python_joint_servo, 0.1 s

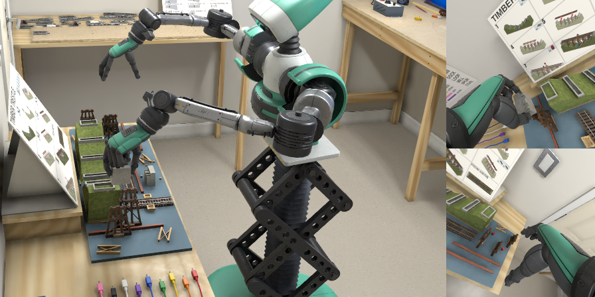R joints 109 80 -91 112 76 -70 35, 504 -342 220, 0 0 -100, 100 -1 0, 96, tips 15 -12 123, 21 106 124, 4 106 125, -13 107 122, -28 104 102. L joints 106 61 -95 101 65 -65 51, 593 270 193, 7 0 -100, -99 -9 -7, 28, tips 15 -17 124, 16 -74 125, 6 -45 63, -10 -43 56, -22 -42 51. Torso joints 272. Base. Camera 777 1657 981, -28 -84 -46, -96 29 6
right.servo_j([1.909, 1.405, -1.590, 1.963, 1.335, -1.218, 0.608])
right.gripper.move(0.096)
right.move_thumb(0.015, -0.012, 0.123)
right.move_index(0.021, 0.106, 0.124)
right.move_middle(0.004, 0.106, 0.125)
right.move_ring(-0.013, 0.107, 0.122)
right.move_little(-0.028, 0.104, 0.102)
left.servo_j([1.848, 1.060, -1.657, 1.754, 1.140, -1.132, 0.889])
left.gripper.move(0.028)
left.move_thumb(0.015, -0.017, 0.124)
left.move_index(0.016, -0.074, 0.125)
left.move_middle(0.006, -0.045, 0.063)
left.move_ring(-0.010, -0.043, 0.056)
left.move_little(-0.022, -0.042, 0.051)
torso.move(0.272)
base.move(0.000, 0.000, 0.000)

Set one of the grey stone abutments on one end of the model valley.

right.servo_j([1.910, 1.405, -1.589, 1.964, 1.336, -1.219, 0.608])
left.servo_j([1.827, 0.938, -1.674, 1.676, 1.110, -1.076, 0.911])
left.gripper.move(0.012)
left.move_thumb(0.016, -0.038, 0.120)
left.move_index(0.018, -0.054, 0.120)
left.move_ring(-0.010, -0.043, 0.055)
left.move_little(-0.021, -0.041, 0.052)
